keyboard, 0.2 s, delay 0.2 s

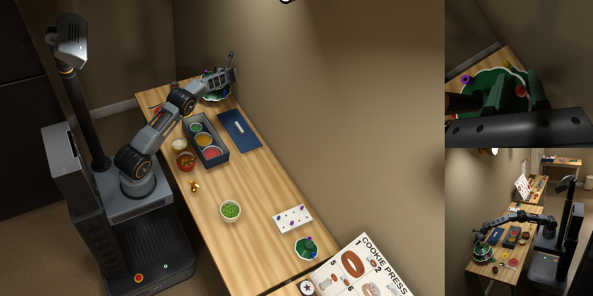R 89 1235 1463, -2 57 82, 100 1 1, 28. Base. Camera 1397, 5 79 61, 100 -6 0

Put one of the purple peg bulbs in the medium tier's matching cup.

> d6 r11 s17 k1 e1 j1
